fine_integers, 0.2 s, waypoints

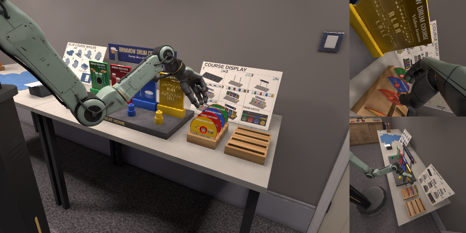R 413 -568 146, -34 -49 -80, 85 -52 -4, 44, tips 19 25 148, 31 88 150, 8 87 150, -13 48 80. Base. Camera -493 -425 485, 91 -4 -41, -2 -100 4
41258,-56842,14589,23908,13612,-8202,4359,1941,2477,14849,3087,8763,15029,760,8729,14967,-1343,4824,7971,0,0,0

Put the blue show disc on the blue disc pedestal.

43899,-57901,13532,23246,13786,-8716,4356,1942,2509,14848,3096,8791,14950,758,8784,14965,-1343,4823,7980,-7,0,6
